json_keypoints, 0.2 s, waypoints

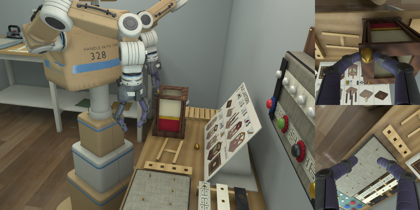R 481 -238 251, -1 0 -100, 29 96 0, 36, tips 0 -26 146, 0 26 146. L 320 82 225, 17 11 -98, -52 85 0, 18, tips 0 17 146, 0 -18 146. Base. Camera 988 -738 668, -57 70 -43, 77 64 3
{"right": {"points": [481.3, -238.2, 370.7, 472.6, -264.7, 250.7, 488.6, -211.3, 250.6], "thumb": [0.0, -26.5, 145.8], "index": [0.0, 25.8, 146.0]}, "left": {"points": [299.4, 68.6, 342.8, 310.4, 98.0, 225.5, 330.3, 65.7, 225.3], "thumb": [0.0, 16.7, 145.6], "index": [0.0, -17.8, 145.9]}, "base": [0.0, 0.0, 0.000]}

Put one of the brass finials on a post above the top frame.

{"right": {"points": [481.2, -238.1, 370.8, 472.5, -264.8, 250.9, 488.4, -211.4, 250.8], "thumb": [0.0, -27.1, 145.8], "index": [0.0, 25.9, 146.0]}, "left": {"points": [299.4, 68.6, 342.4, 309.2, 99.9, 225.1, 331.4, 63.9, 224.9], "thumb": [0.0, 20.2, 145.7], "index": [0.0, -21.0, 146.0]}}
